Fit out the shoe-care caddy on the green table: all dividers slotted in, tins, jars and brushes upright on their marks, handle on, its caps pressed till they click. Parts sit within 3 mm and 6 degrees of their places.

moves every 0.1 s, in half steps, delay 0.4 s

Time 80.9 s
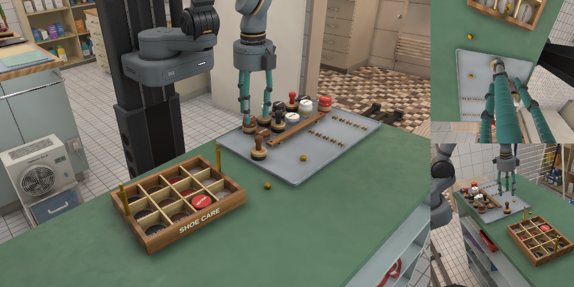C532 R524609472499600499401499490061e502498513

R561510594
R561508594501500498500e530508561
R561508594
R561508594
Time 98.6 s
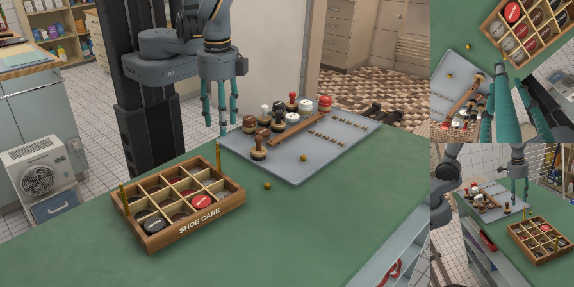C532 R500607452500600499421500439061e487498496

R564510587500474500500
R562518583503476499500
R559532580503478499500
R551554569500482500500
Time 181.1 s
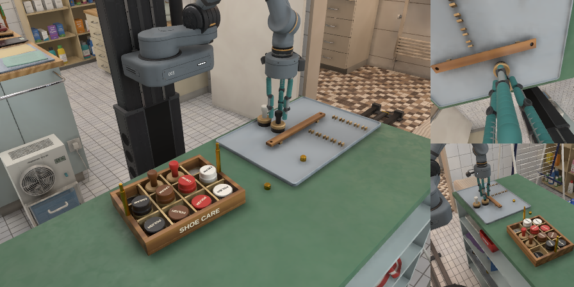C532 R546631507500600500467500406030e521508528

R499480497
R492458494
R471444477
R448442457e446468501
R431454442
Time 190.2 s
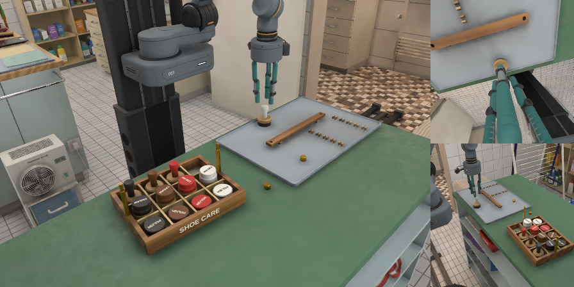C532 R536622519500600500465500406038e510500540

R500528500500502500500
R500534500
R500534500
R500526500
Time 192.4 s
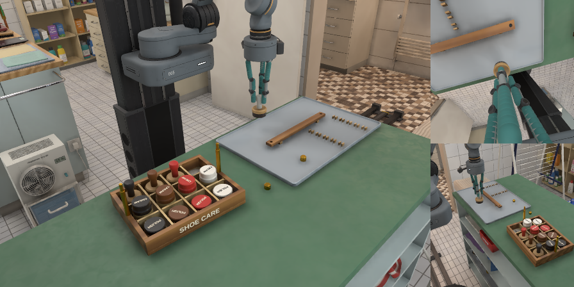C532 R529617510500600500464500407025e504497536

R435490419
R435490419
R435490419e474510447
R435490419500502500500e474512449
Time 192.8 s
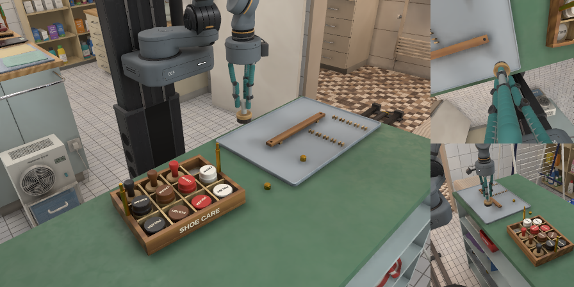C532 R514614492500600500464500407025e497495527

R435490419
R435494419
R435504419
R439514424
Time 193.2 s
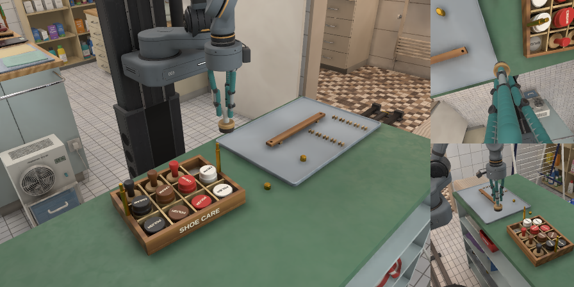C532 R500611474500600500464500407025e491496515

R455534442
R473548464
R490544484
R499530497
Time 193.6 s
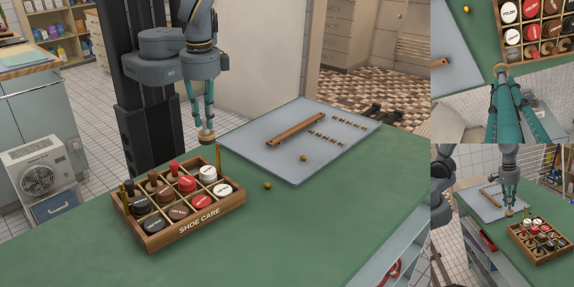C532 R486610456500600501463501407025e484499501

R501516503
hold
hold
hold
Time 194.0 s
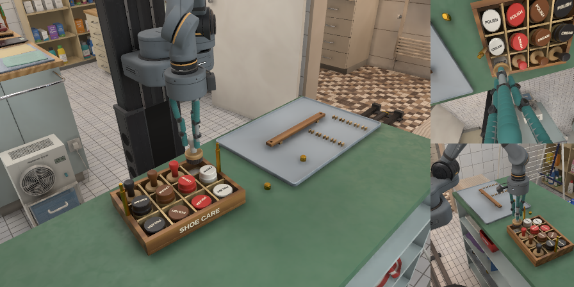C532 R479619447500600501463501407025e480505489

hold
R500516500498502499500
R500532500
R500538500
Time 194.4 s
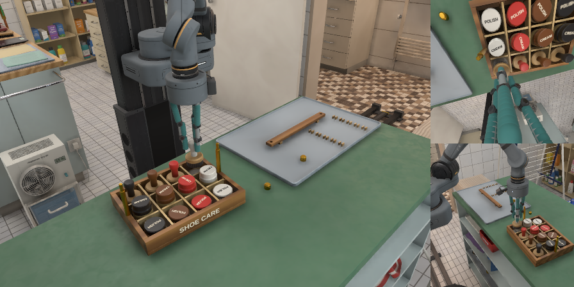C532 R479621447500600500463500407025e480505489

R500536500
R500528500
R500518500
hold
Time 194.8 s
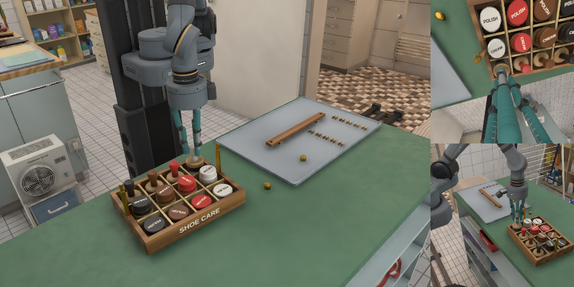C532 R479625447500600500462500408025e480507487

hold
hold
R499500502499500502507
hold
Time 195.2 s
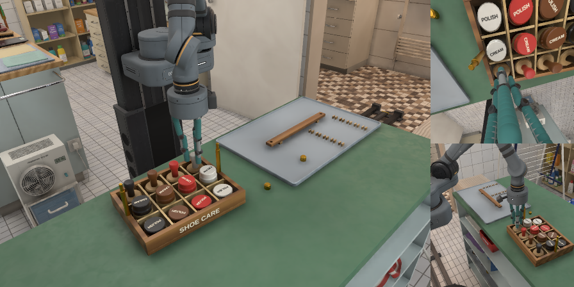C532 R479631447500600500462500407025e480510484

R500500500
hold
hold
hold
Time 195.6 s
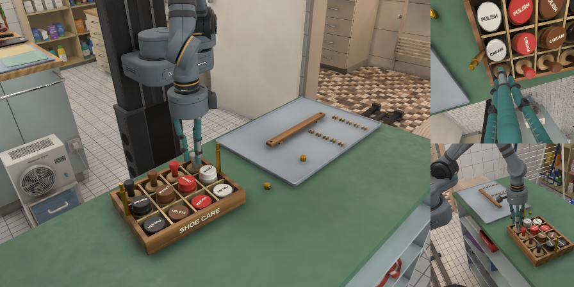C532 R479631447500600499462499408032e480510484

R500476500
R502450501500500500517
R505422504
R514406509
R539416526
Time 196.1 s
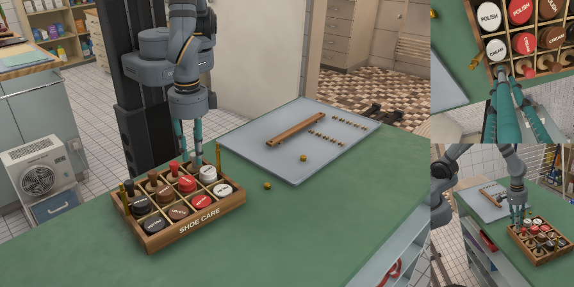C532 R479630447500600499462499408032e480510484

R565438545503498499500
R585466559
R591490564502498501500
R593506565500498500500
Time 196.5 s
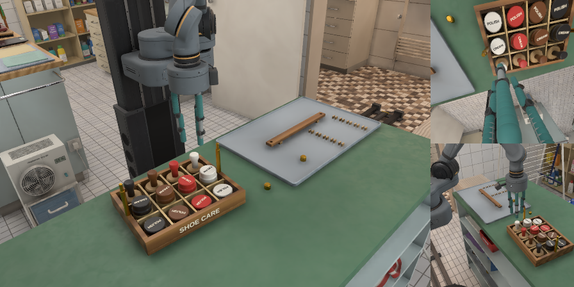C532 R481613449500600498462498408047e481502493

R592514563501498498500
R591518564503498499500
R591520564502496501500e546512538
R591520564
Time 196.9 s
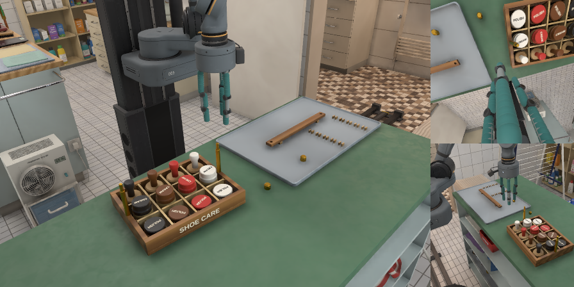C532 R499607462499600499463499407049e489497507

R591520564501498498500
R590520562
R590522562501498498500
R590522562
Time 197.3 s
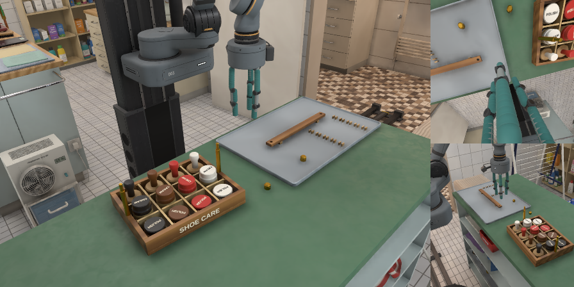C532 R522611478499600500465499406049e501499517

R590526562501498498500
R586536560501496498500
R578550554
R559562540
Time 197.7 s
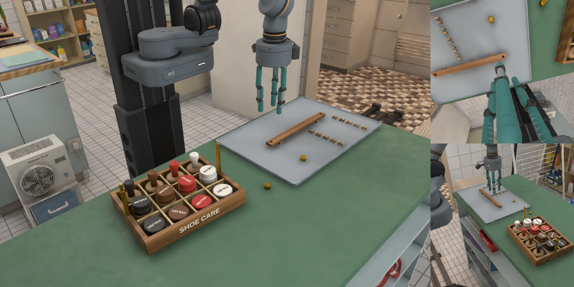C532 R539615490499600500466500406049e509502522

R537568525
R517556511
R504536500499500497500
R499516497
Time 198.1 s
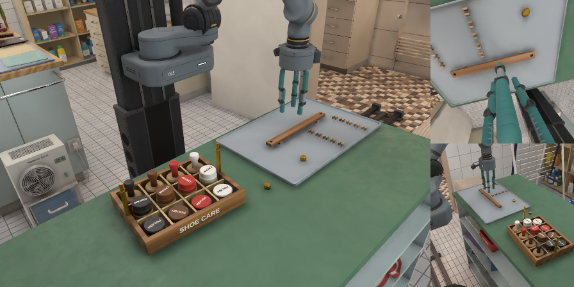C532 R557625503499600500468500405049e522508527

hold
R498500499
hold
hold
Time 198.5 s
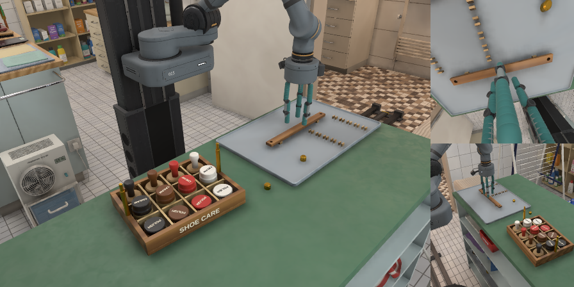C532 R561635505499600500468500405049e530516526

hold
R500518500
R502536501
R502536501500498500500e513528495
R502526501500498500483e506520501
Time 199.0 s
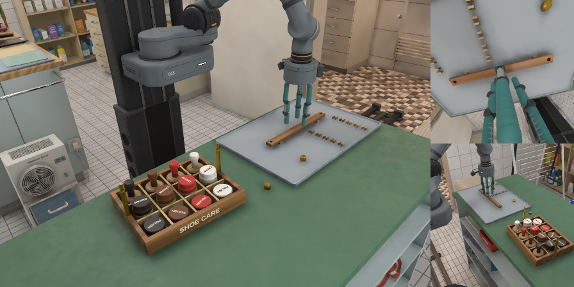C532 R561636505500600500468500405049e529516526

R501512498
R501504498
hold
hold
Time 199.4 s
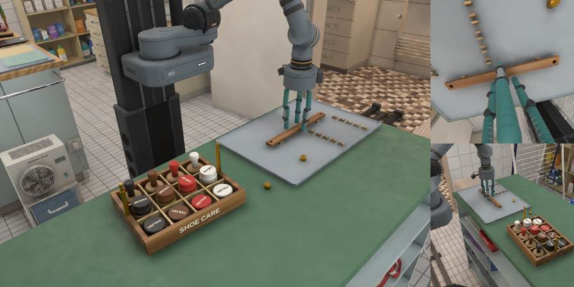C532 R561642505499600500469500405049e532521525

hold
R500478500
R497452496
R486426489
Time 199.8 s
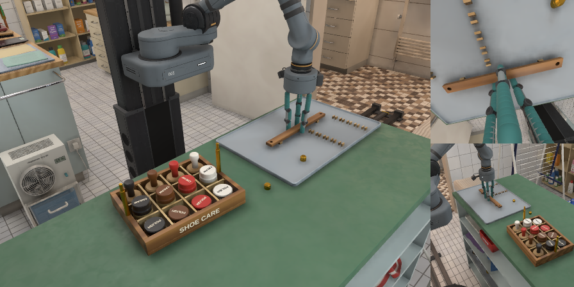C532 R561643505500600500469500405036e532522524

R473412478
R455416460500502500500
R438430445
R430446435502502501500
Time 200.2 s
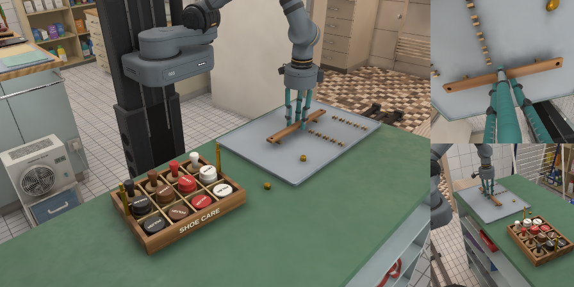C532 R561638505500600500469500405036e530518525

R425458430
R421468428501504503500
R419472429
R418474427499502502500
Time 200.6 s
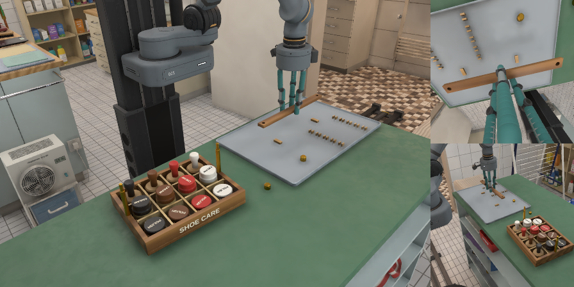C532 R550619495501600499468500405036e515504523

R418476427500502500500
R420478427500504500500
R420478427
R420478427499502502500e465502463
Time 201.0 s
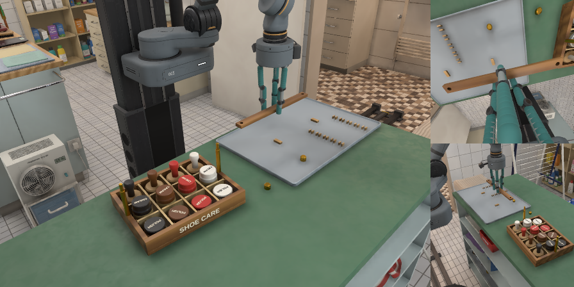C532 R535612481500600500466500406036e507501518

R420476427499502502500
R420476427
R420478427500502500500
R420478427500504500500
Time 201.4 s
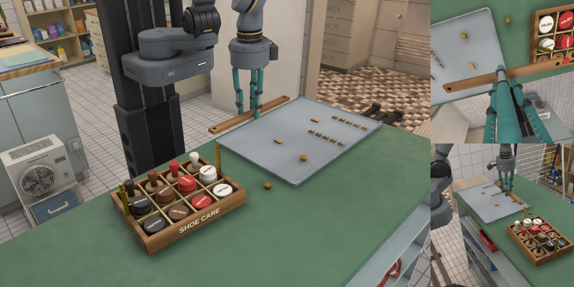C532 R517607465501600500464500407036e497499509

R420478427
R420480427499502502500
R420486427
R421502426498502499500
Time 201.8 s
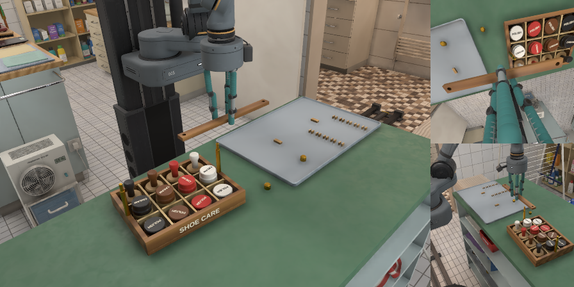C532 R499602449500600501463501407036e489500499

R423520429498504499500
R442542450
R467558468
R486552487
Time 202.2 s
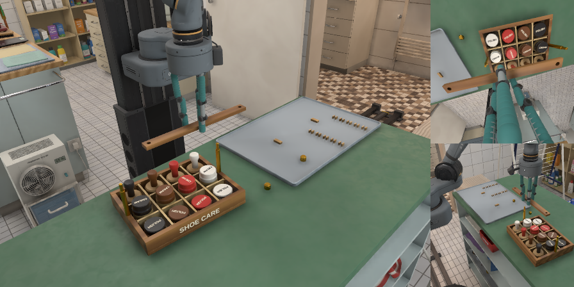C532 R479598431500600501461501408036e477503483

R497536496
R502518501
hold
hold
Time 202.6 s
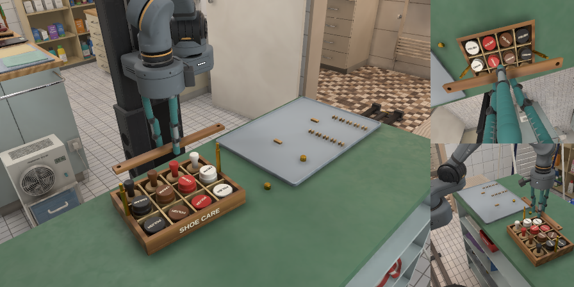C532 R468606421500600501460501408036e471508474

hold
hold
hold
hold
